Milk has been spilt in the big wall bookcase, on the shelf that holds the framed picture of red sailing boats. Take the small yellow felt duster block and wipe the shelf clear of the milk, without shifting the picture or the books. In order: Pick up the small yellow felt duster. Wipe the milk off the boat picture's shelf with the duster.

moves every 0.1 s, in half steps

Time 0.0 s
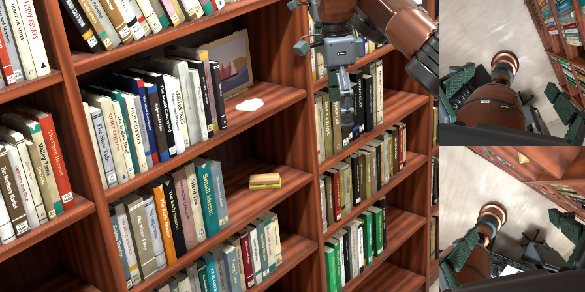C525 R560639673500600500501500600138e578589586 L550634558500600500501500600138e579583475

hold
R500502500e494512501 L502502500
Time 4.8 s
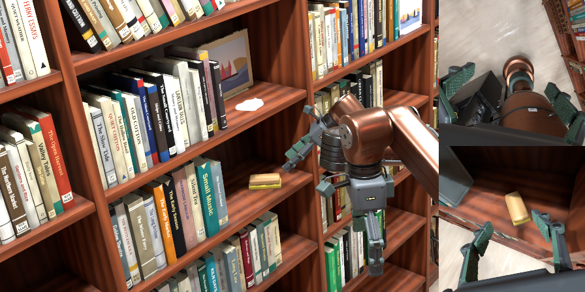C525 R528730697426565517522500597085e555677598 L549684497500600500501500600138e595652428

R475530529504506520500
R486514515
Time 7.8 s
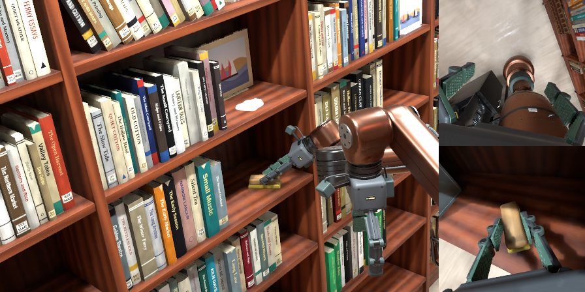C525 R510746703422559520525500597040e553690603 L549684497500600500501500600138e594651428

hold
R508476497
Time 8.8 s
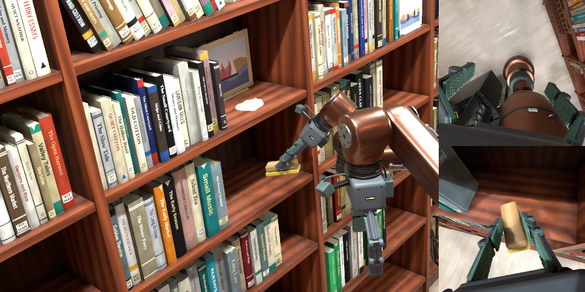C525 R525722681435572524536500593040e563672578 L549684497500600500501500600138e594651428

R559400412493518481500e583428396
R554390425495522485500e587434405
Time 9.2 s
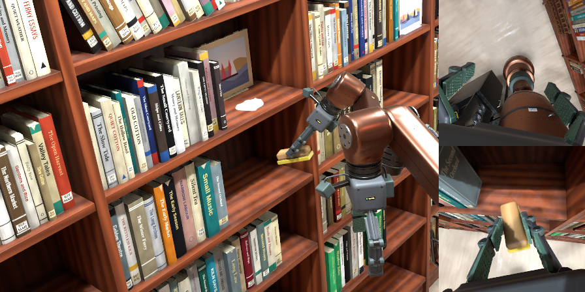C525 R534704669444577530547500588040e576661562 L549684497500600500501500600138e594652428

R528362473502526502500
R518356489505526505500e553460466
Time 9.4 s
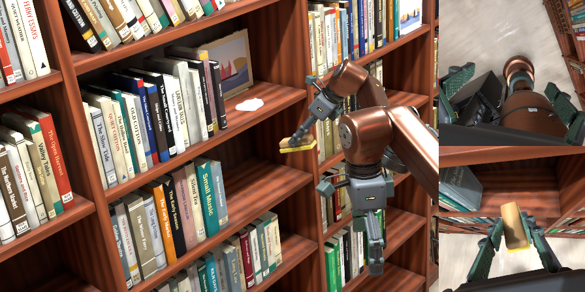C525 R536693667446577534553499585040e581658558 L549684497500600500501500600138e594652428

R512354500508528509500e543462478
R505352507508526513500e534464488
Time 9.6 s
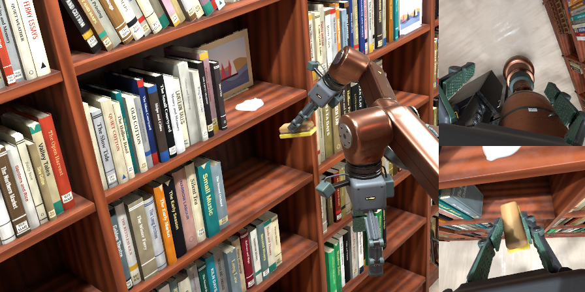C525 R536681667447575540559499581040e585655555 L549684497500600500501500600138e594652428

R498356513510526512500e524470496
R482370522511522514500
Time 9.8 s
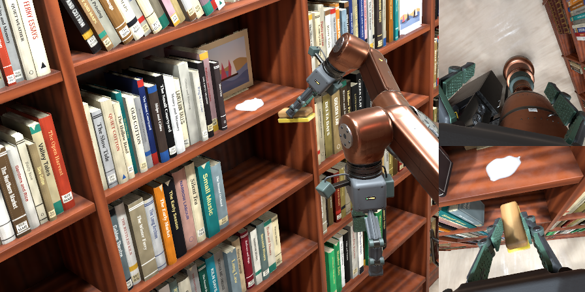C525 R536669668447572545565499576040e587652555 L549684497500600500501500600138e594651428

R459392532511518514500
R427424546510512512500
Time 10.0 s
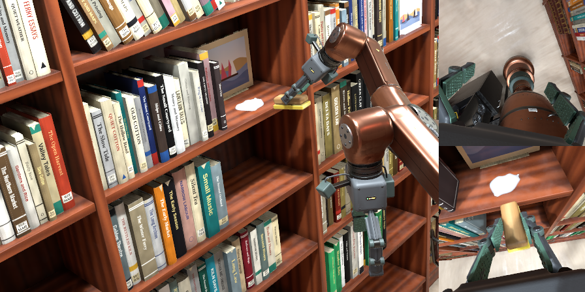C525 R533661670447569550569499573040e587650556 L549684497500600500501500600138e594651428

R400456556510506512500
R383480563510500510500e448506560
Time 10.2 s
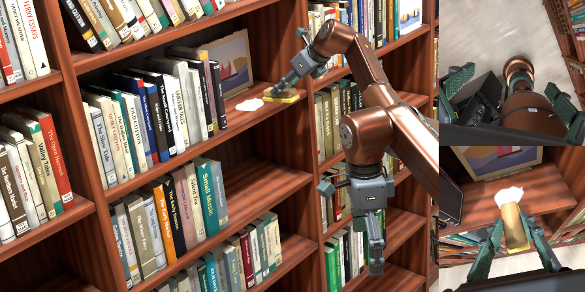C525 R525657675447566553570499571040e584650560 L549684497500600500501500600138e595651428

R375496565508496511500e446508564
R377504565508494511500e447512566
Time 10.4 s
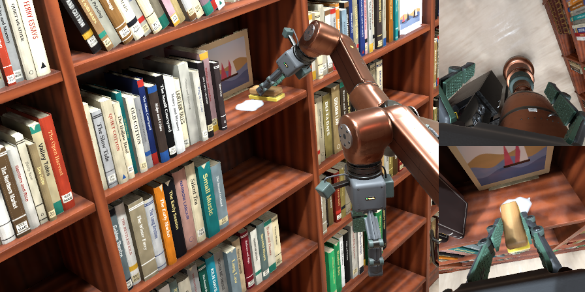C525 R514657681445564554569499572040e579650566 L549684497500600500501500600138e595652428

R385510559508494511500e450518562
R409524547508496509500e459526544
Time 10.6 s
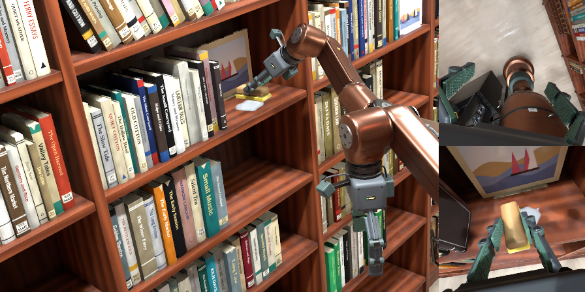C525 R505657685443561554568500573040e575651572 L549684497500600500501500600138e595652428

R437540532505498507500e470530524
R466550516
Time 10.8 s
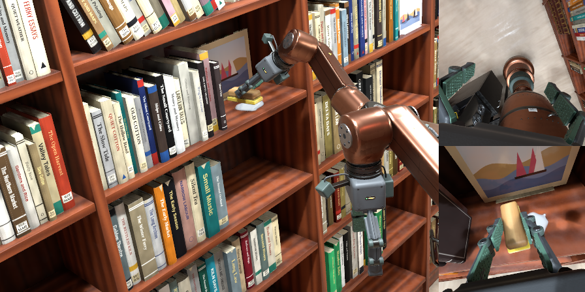C525 R500661688441560555568500573040e572653575 L549684497500600500501500600138e595652428

R487552506503498504500
R496546501
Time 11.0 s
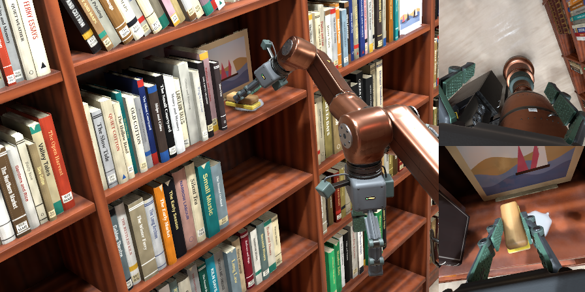C525 R499665688440559555568500574040e571656574 L549684497500600500501500600138e594652428

R500538502
hold
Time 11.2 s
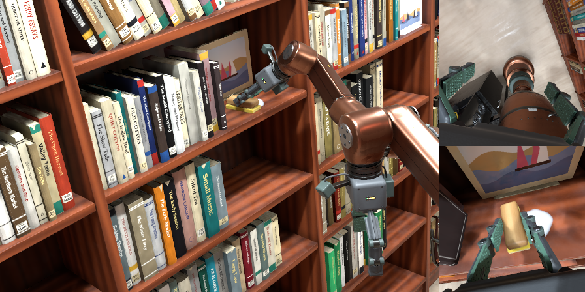C525 R499667688440558555568500574040e570658574 L549684497500600500501500600138e594652428

hold
hold
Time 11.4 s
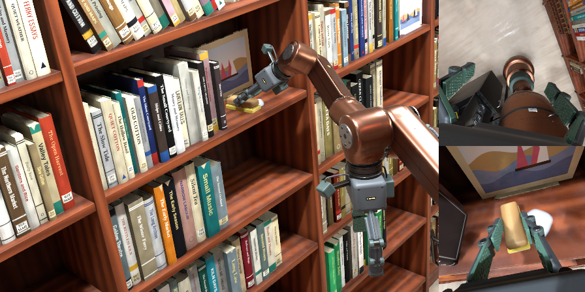C525 R499667688440558555568500574040e570658574 L549684497500600500501500600138e594651428

hold
R505516507
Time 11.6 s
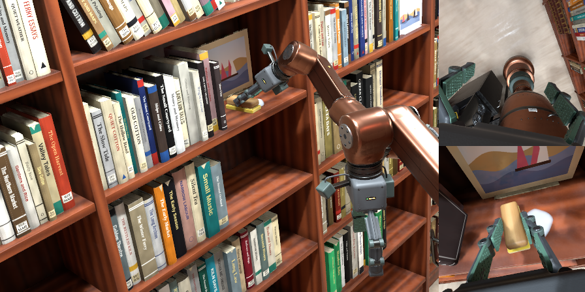C525 R499667688440558555568500574040e570658573 L549684497500600500501500600138e594652428

R510516512
R515514518 L500498502
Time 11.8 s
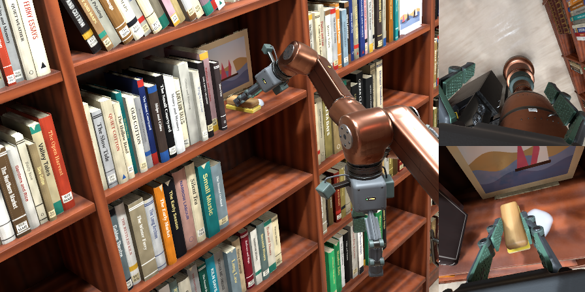C525 R499667688440558555567500574040e570658574 L549684497500600500501500600138e595652428

R520514523
R523514526
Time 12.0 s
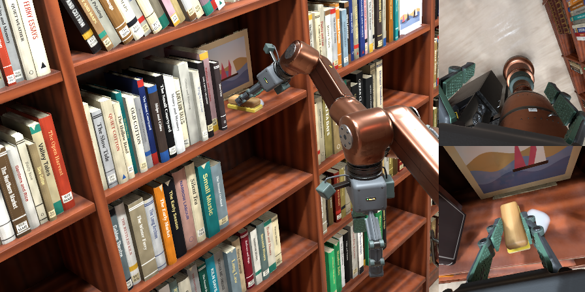C525 R501667690440558555567500574040e570658574 L549684497500600500501500600138e595652428

R521514529
R519514527
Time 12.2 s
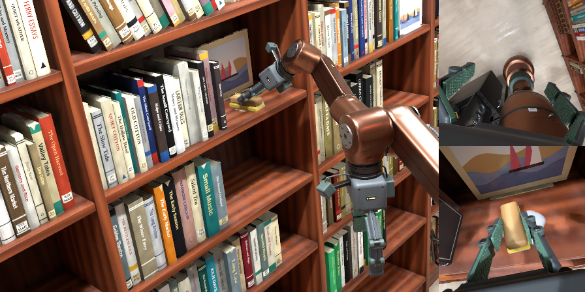C525 R502667691440558555567500574040e570657575 L549684497500600500501500600138e594651428

R519514527
R519512527
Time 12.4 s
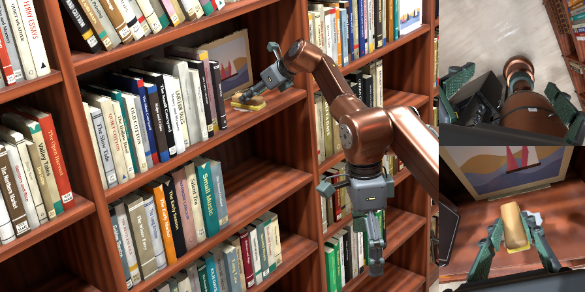C525 R503667693440558555567500574040e570657576 L549684497500600500501500600138e594651428

R521512527
R519512527
